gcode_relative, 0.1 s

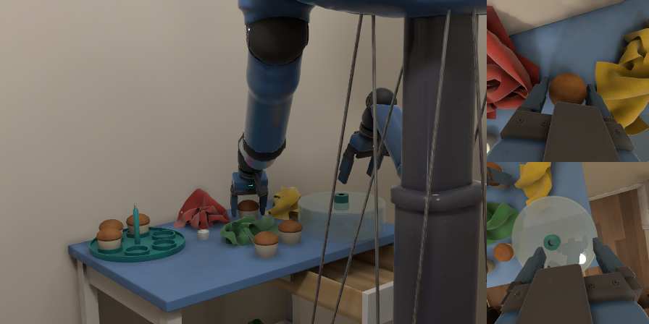R 417 -301 966, 39 0 -92, -1 -100 0, 94. L 666 -108 848, 36 -16 -92, -41 -91 0, 72. Base. Camera -984 1012 1401, 81 -55 -20, -56 -83 -3

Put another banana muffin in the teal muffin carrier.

T2 G91 G1 X0.0 Y0.0 Z0.0 A0.0 B0.0 C0.0 S69.0
